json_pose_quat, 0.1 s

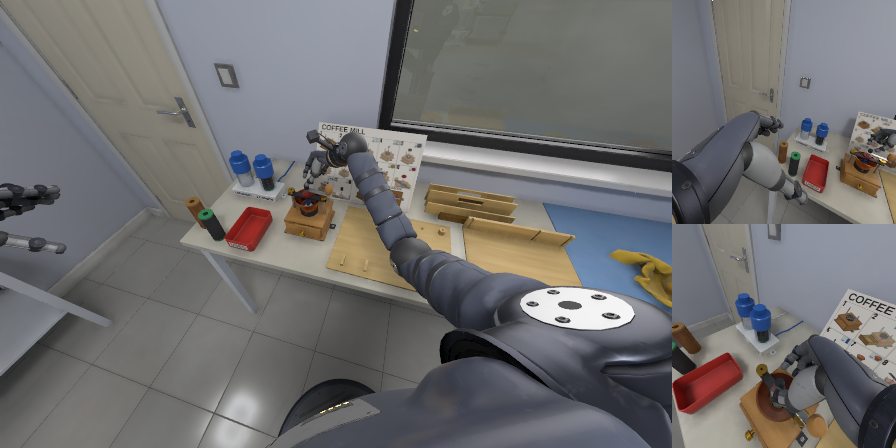R 708 -185 214, 9 54 -84, 99 -16 0, 17, tips 15 24 124, 15 70 125, 6 43 74, -10 40 66, -21 39 59. L 541 297 401, 28 -70 -65, -95 -12 -28, 96, tips 15 12 123, 21 -106 124, 4 -106 125, -13 -107 122, -28 -104 102. Base. Head -24 49. Camera 122 -32 674, 60 -27 -75, -41 -91 0
{"right": {"position": [0.708, -0.185, 0.214], "rotation": [0.184, -0.731, -0.620, -0.216], "gripper": 0.017, "thumb": [0.015, 0.024, 0.124], "index": [0.015, 0.070, 0.125], "middle": [0.006, 0.043, 0.074], "ring": [-0.010, 0.040, 0.066], "little": [-0.021, 0.039, 0.059]}, "left": {"position": [0.541, 0.297, 0.401], "rotation": [0.163, 0.644, -0.642, 0.383], "gripper": 0.096, "thumb": [0.015, 0.012, 0.123], "index": [0.021, -0.106, 0.124], "middle": [0.004, -0.106, 0.125], "ring": [-0.013, -0.107, 0.122], "little": [-0.028, -0.104, 0.102]}, "base": [0.000, 0.000, 0.000], "head": [-0.418, 0.853]}

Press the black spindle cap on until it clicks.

{"right": {"position": [0.708, -0.186, 0.216], "rotation": [0.184, -0.731, -0.620, -0.215], "thumb": [0.016, 0.024, 0.124], "index": [0.015, 0.069, 0.125], "middle": [0.006, 0.044, 0.074]}}
